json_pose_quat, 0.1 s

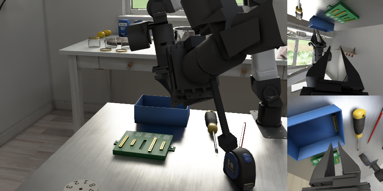R 322 -286 80, -20 25 -95, -97 11 23, 15. L 315 3 161, 38 -78 -49, 91 42 3, 24. Camera 320 600 375, 10 -94 -32, -99 -11 0
{"right": {"position": [0.322, -0.286, 0.080], "rotation": [0.007, -0.648, 0.745, 0.162], "gripper": 0.015}, "left": {"position": [0.315, 0.003, 0.161], "rotation": [0.431, 0.470, 0.725, -0.262], "gripper": 0.024}}

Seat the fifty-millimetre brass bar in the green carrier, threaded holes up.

{"right": {"position": [0.315, -0.299, 0.080], "rotation": [0.014, -0.646, 0.743, 0.173]}}
